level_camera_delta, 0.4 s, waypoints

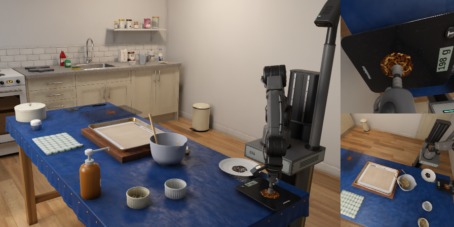R 420 662 1169, 0 100 0, -61 0 80, 40. Base. Camera 1538, 1 28 96, 100 -2 0

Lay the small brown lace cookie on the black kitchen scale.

R509439524500500500500
